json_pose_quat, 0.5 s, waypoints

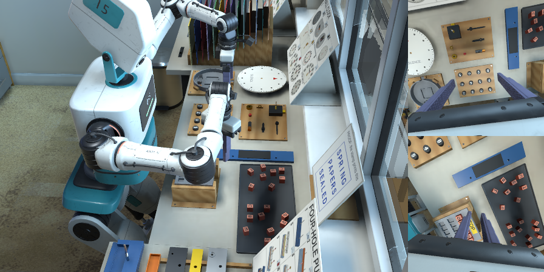R 382 -17 880, 0 0 -100, 85 -53 0, 28. L 380 319 947, 0 0 -100, 0 -100 0, 128. Base. Camera 518 -1254 1958, -12 77 -62, 99 12 -5
{"right": {"position": [0.382, -0.017, 0.880], "rotation": [0.002, -0.874, -0.487, 0.001], "gripper": 0.028}, "left": {"position": [0.380, 0.319, 0.947], "rotation": [0.000, 1.000, 0.000, 0.001], "gripper": 0.128}, "base": [0.000, 0.000, 0.000]}

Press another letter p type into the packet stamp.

{"right": {"position": [0.480, -0.037, 0.859], "rotation": [0.001, -0.996, -0.087, -0.003]}, "left": {"position": [0.380, 0.320, 0.946]}}
